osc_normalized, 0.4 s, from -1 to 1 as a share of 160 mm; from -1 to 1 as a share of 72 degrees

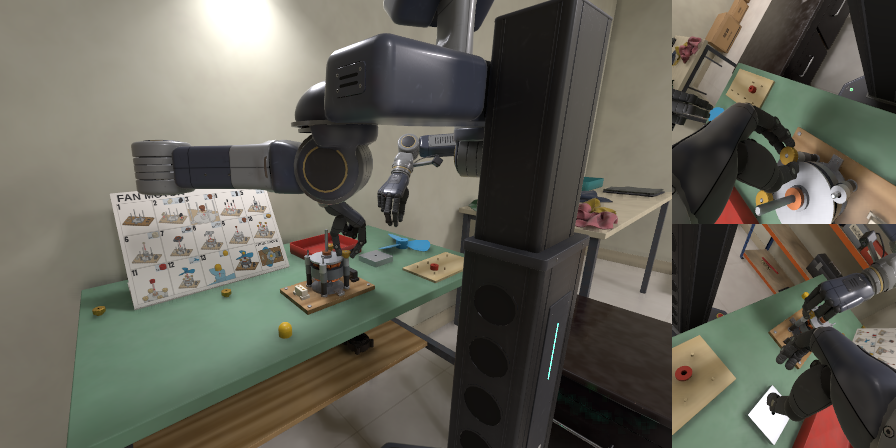R 319 -194 151, 0 0 -100, -34 94 0, 40, tips 15 19 124, 24 74 125, 6 74 125, -10 41 66, -21 39 59. L 281 29 113, 11 7 -99, 47 87 11, 16, tips 16 -28 124, 24 -60 125, 7 -59 125, -10 -40 59, -21 -40 54. Base. Camera -312 503 388, 78 -58 -26, -60 -80 -2

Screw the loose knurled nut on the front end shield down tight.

[0.000, 0.000, 0.000, 0.000, 0.000, 0.000, 0.18, 0.000, 0.000, 0.000, 0.000, 0.000, 0.000, 0.000, 0.000, 0.000, 0.000, 0.000, 0.000, 0.000, 0.000, 0.000, -0.005, 0.011, -0.002, 0.003, 0.001, -0.611, 0.97, -0.004, -0.006, -0.002, 0.000, 0.000, 0.000, 0.000, 0.000, 0.000, -0.003, -0.005, -0.007, -0.004, -0.007, -0.015, 0.000, 0.000, 0.000]
